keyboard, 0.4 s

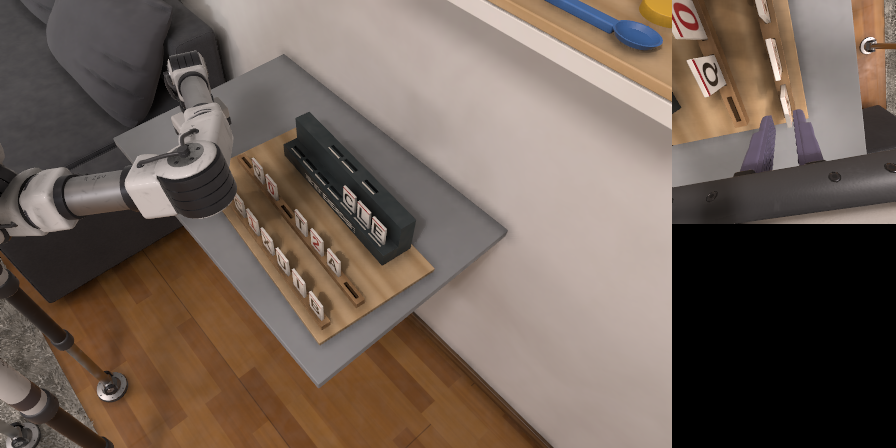R -284 869 841, 0 100 0, -82 0 -58, 21. Base. Camera 987, 0 81 59, 100 0 0

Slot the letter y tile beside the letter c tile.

> a4 f12 w1
